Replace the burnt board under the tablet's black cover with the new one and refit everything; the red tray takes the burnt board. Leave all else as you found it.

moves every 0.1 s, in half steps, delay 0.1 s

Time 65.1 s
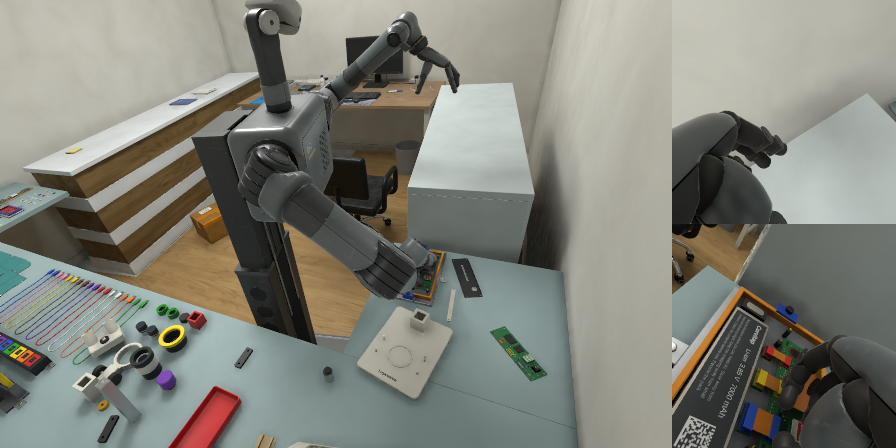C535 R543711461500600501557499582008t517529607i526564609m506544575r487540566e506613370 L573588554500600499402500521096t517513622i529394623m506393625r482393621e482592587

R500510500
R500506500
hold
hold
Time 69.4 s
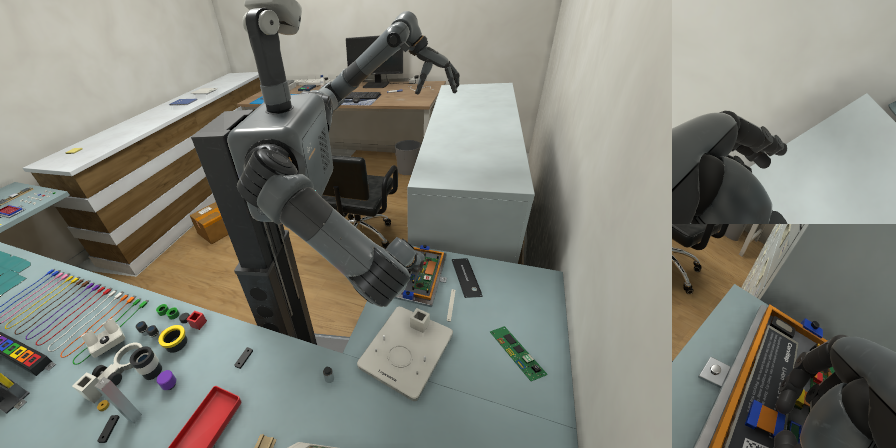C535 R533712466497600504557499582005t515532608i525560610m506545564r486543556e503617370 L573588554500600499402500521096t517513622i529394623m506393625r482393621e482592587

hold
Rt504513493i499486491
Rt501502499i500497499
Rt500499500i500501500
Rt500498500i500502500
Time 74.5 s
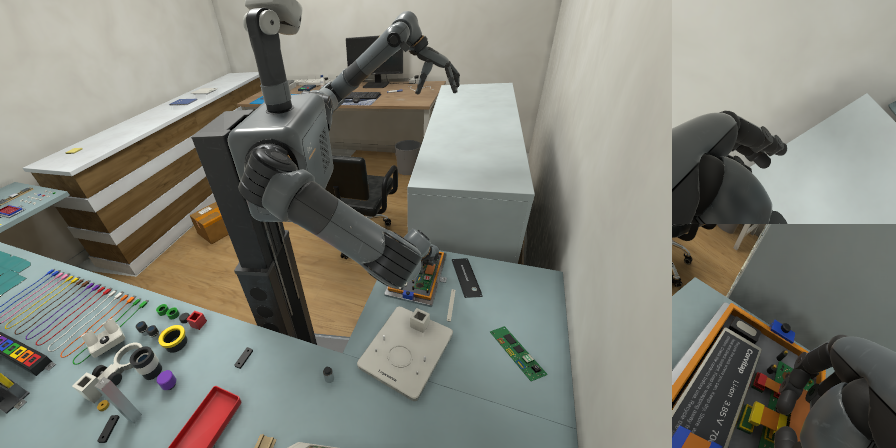C535 R546710470500600501557499582001t516534608i525560610m506544565r487542557e510614378 L573588554500600499402500521096t517513622i529394623m506393625r482393621e482592587

R482484508e503492496
R466490517e495506498
R459502520e489518501
R462510519e489522506
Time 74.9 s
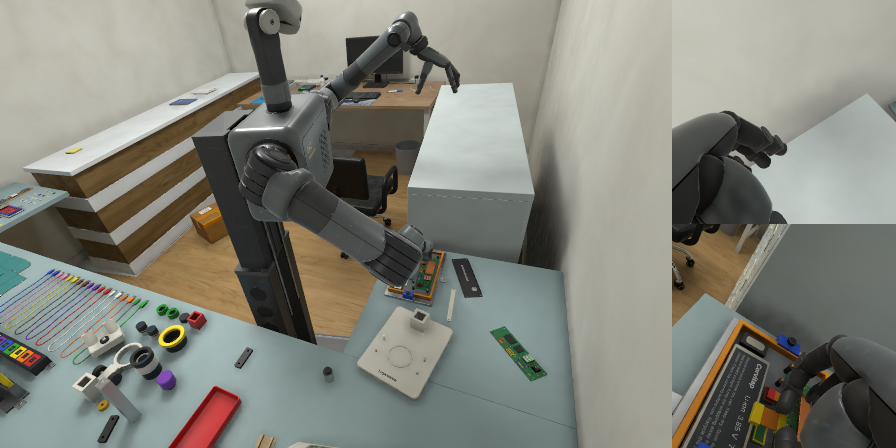C535 R541707473500600501557500582002t516534608i525559610m506545563r486542557e510613377 L574588554500600499402500521096t517513622i529394623m506393625r482393621e482592587

R475516512e489520506
R490518503e491516505
R497514499e495510503
hold
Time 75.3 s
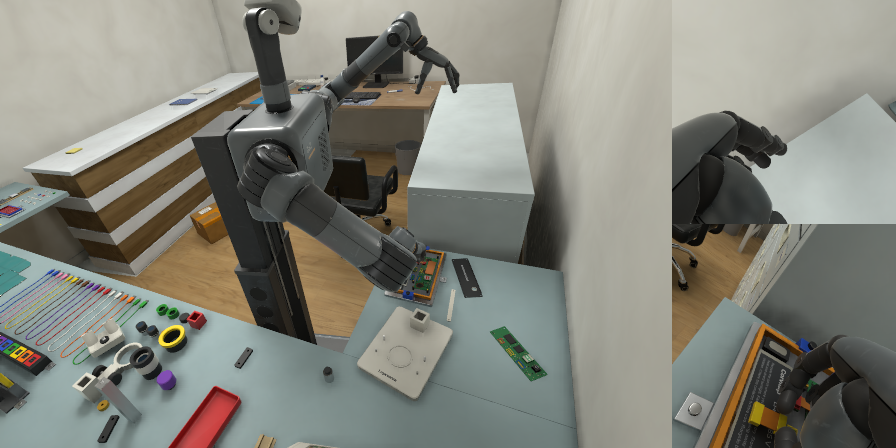C535 R537711475500600501557500582002t516534608i525559610m506545563r486542557e508617378 L573588554500600499402500521096t517513622i529394623m506393625r482393621e482592587

hold
hold
R502504499497500499500
R502508499496500500500
R500506500496500500500
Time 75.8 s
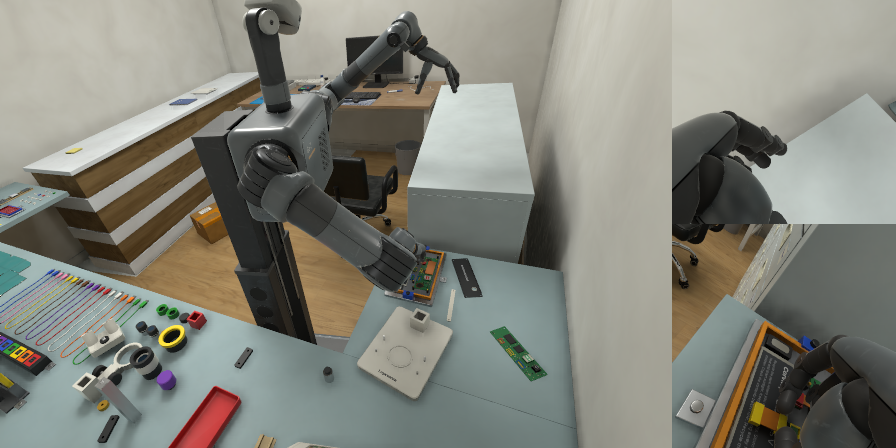C535 R537712475500600500557500582002t516534608i525559610m506545563r486542557e508617379 L573588554500600499402500521096t517513622i529394623m506393625r482393621e482592587

R500504500
hold
R500502500
hold
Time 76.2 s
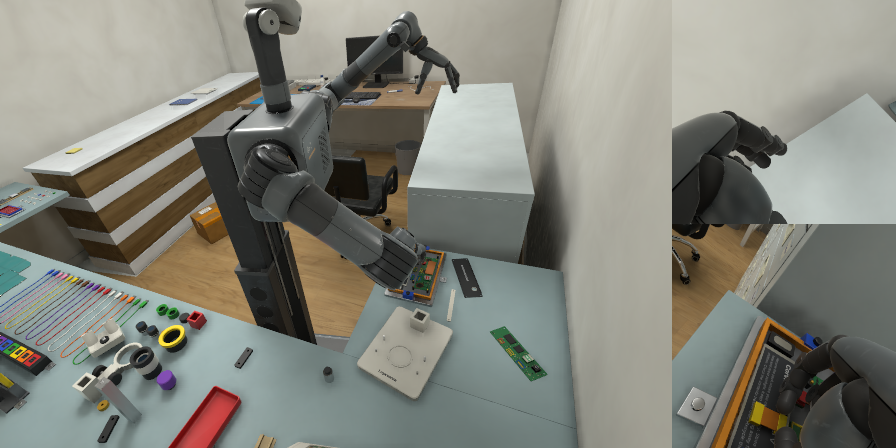C535 R537712475500600498557502582002t516534608i525559610m506545563r486542557e508617380 L573588554500600499402500521096t517513622i529394623m506393625r482393621e482592587

hold
Rt504516491i499484490
Rt501506497i499494497
Rt500499500i500501500
Rt500498500
Rt500498500i500503500
Rt500497500i500503500
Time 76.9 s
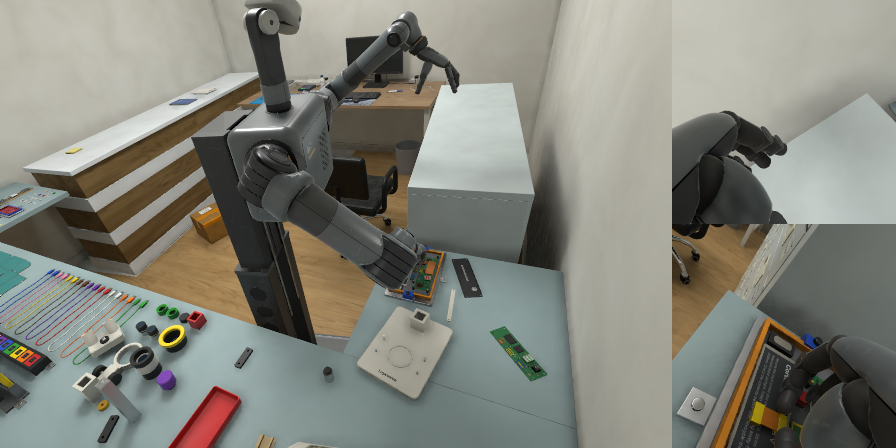C535 R537713475500600498557502582003t516533608i525560609m506545563r486542557e508617380 L573588554500600499402500521096t517513622i529394623m506393625r482393621e482592587

Rm500500501r500500501
Rt501498500m500499505r500499505
R500498500t501499500m500498507
R500488500i500499500m500498507r500499505
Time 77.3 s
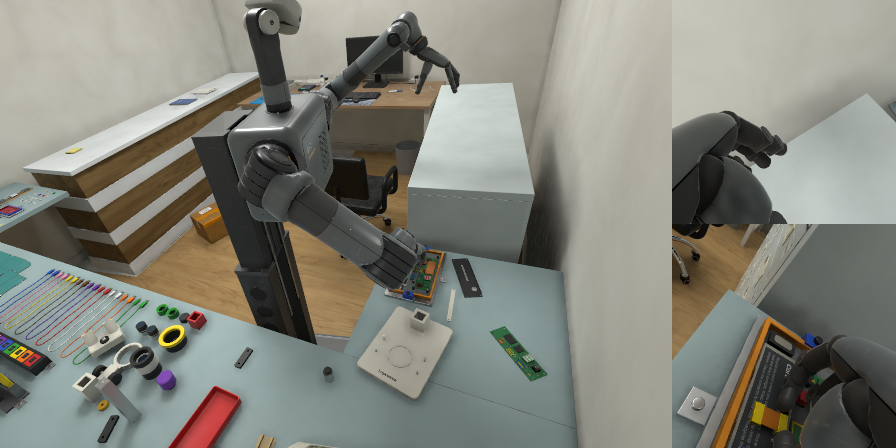C535 R537713475500600498557502582007t516531608i525563609m506545565r487542558e508618380 L573588554500600499402500521096t517513622i529394623m506393625r482393621e482592587

R505476502m500500506r500499505
R524470507m500501505r500499505
R543474513503500501500
R555486517504500500500t501503498i500497498
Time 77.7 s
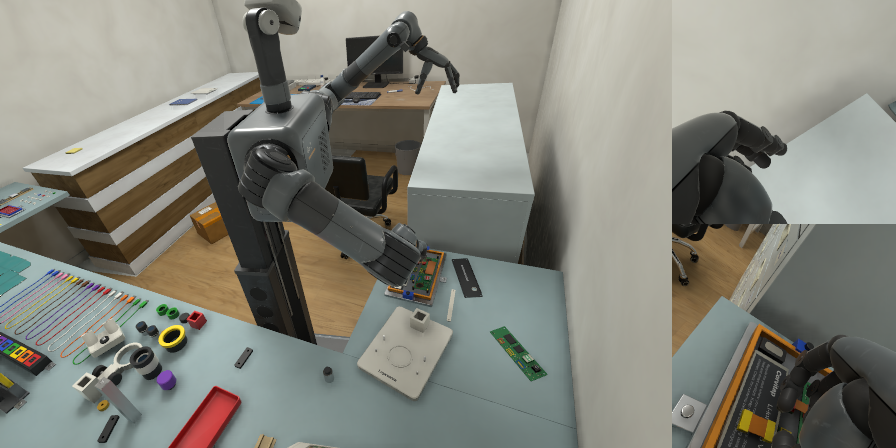C535 R539708475500600498557502582006t517530608i525562609m506544573r487540565e511614380 L573588554500600499402500521096t517513622i529394623m506393625r482393621e482592587

R560502517t501502500i500499500m500500501
R539514513t501503499i500497499m500499500
R516518505t501506498i500494498m500500497r500500497e502508515
R502514499502500499500t500499500i500501500m500500501r500500501e498508505
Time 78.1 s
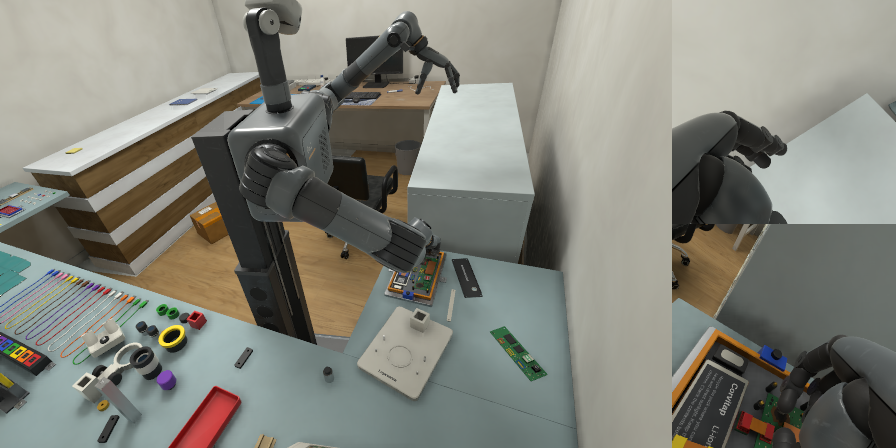C535 R550708479500600500557500582003t518532607i525560609m506544575r487540566e514613386 L574588554500600499402500521096t517513622i529394623m506393625r482393621e482592587

Rt499498501m500500501r500500501e498504501
hold
hold
R500504500
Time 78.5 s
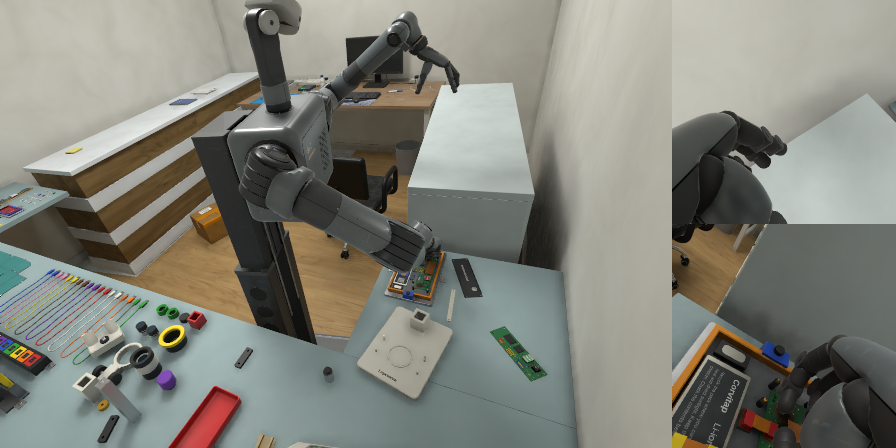C535 R550710479500600501557499582003t517532607i525560609m506544575r487540567e514614386 L573588554500600499402500521096t517513622i529394623m506393625r482393621e482592587

R500508500
R497510499501500502500
R497512499
R499510498
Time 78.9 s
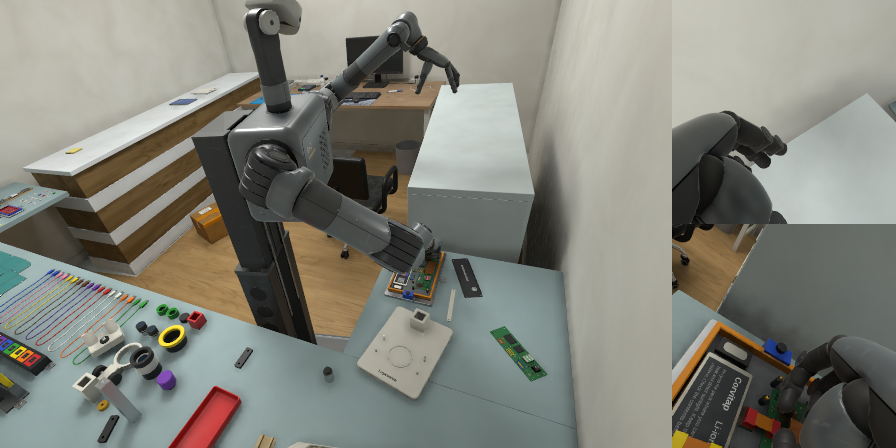C535 R550711479500600501557499582004t517532608i525561609m506544575r487540567e513615387 L573588554500600499402500521096t517513622i529394623m506393625r482393621e482592587

R500508500
hold
hold
Rt500504500i500498500
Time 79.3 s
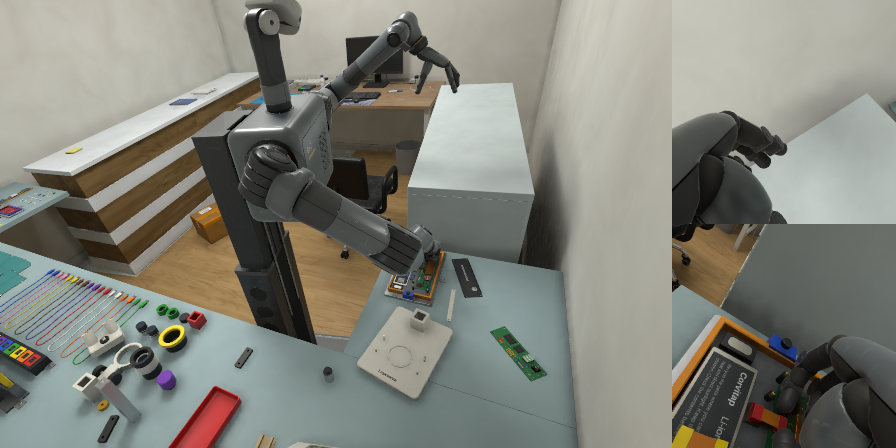C535 R550713479499600501557500582004t517532608i525561609m506544575r487540567e512616387 L573588554500600499402500521096t517513622i529394623m506393625r482393621e482592587

Rt500506500i499495500
hold
Rt500501500i499495500
Rt501499499i500499499
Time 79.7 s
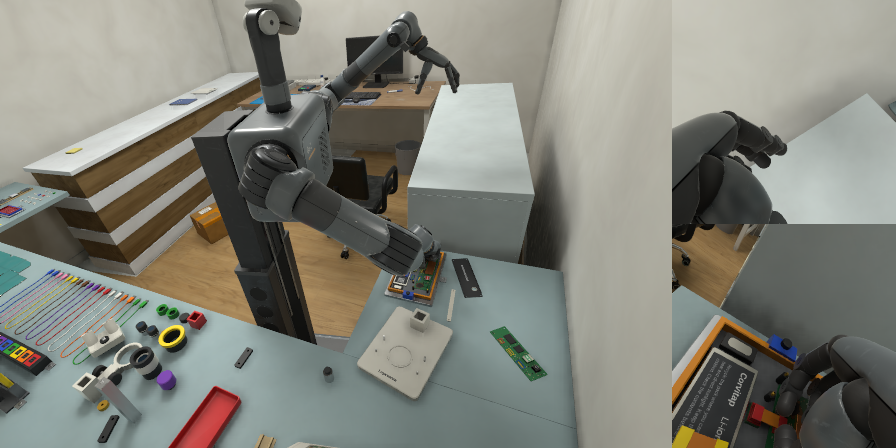C535 R550713479499600501557499582000t517535608i525557609m506544575r487540567e512616387 L573588554500600499402500521096t517513622i529394623m506393625r482393621e482592587

Rt501507495i499493495m500500498r500500498
Rt503515491i499486490m500500497r500500497
Rt504521488i499482487
Rm500500497r500500497
Ri499481487m500500497r500500497
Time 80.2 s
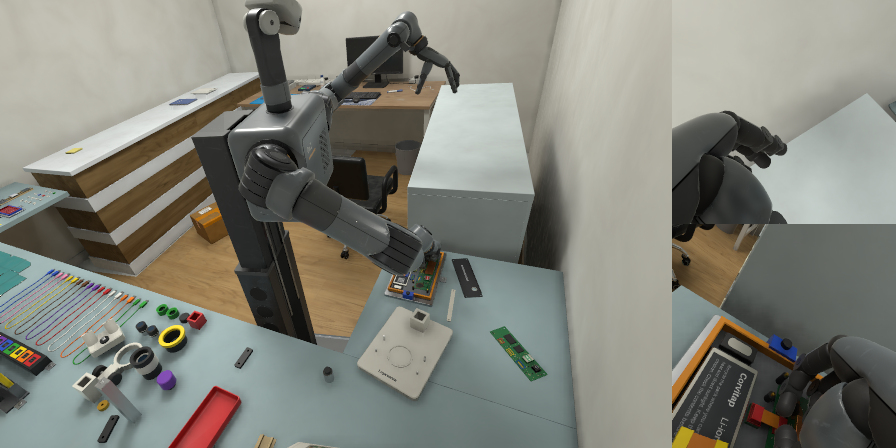C535 R550713479499600501557500582000t517535607i525557609m506544572r487540564e512616387 L573588554500600499402500521096t517513622i529394623m506393625r482393621e482592587

Rm500500497
Rm500500497r500500497
hold
Rm500500497r500500497
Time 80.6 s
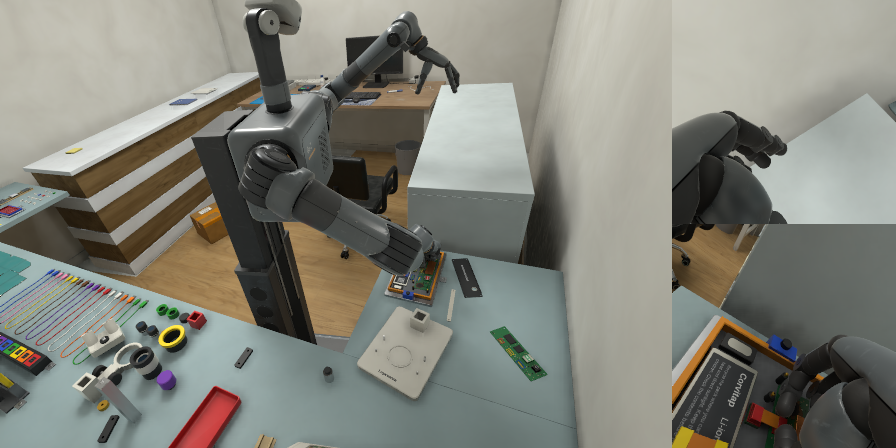C535 R550713479499600501557500582000t517535608i525557609m506544569r487540561e512616387 L573588554500600499402500521096t517513622i529394623m506393625r482393621e482592587

R500496500
R500490500m500500497r500501498
R500484500
R499482498
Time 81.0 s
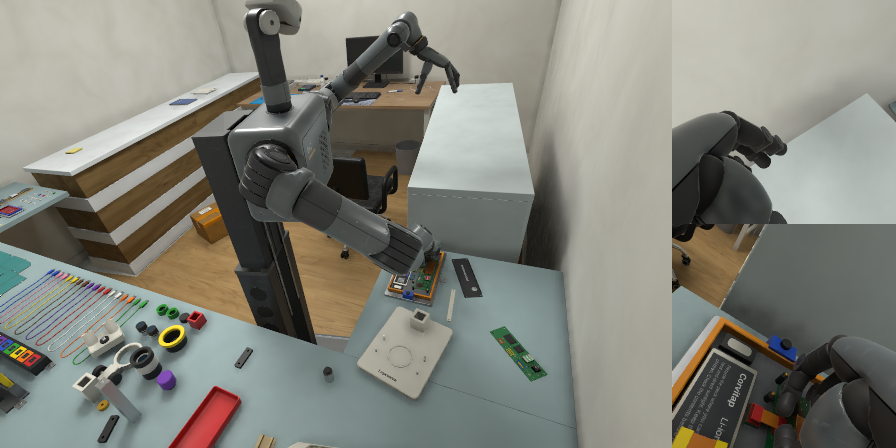C535 R550713479499600501557500582000t517536608i525557610m506544566r487541558e513615387 L574588554500600499402500521096t517513622i529394623m506393625r482393621e482592587

R497482499m500501498r500501499
R493480504
R476484511
R461492517
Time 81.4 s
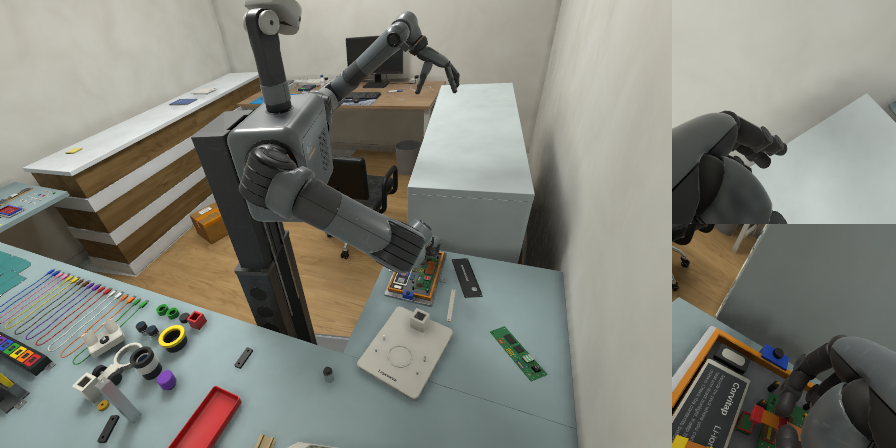C535 R549708479500600501557499582000t516536608i525557610m506545564r487542557e514613386 L573588554500600499402500521096t517513622i529394623m506393625r482393621e482592587

R458504519
R464512518
R478518510
R493516504
